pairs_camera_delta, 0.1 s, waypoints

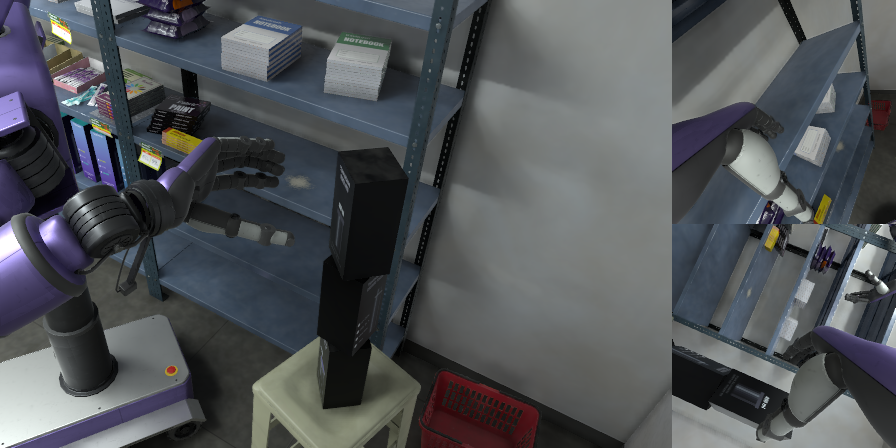R -117 -37 1050, 91 15 39, -21 -65 73, 160, tips 26 -12 217, 37 174 219, 7 175 219, -22 176 213, -48 174 184. L -404 -764 1443, -8 76 64, -87 25 -42, 168, tips 26 19 216, 37 -182 218, 7 -183 219, -22 -184 213, -49 -181 180. Camera 1141, 8 -77 -64

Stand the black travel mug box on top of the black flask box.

done
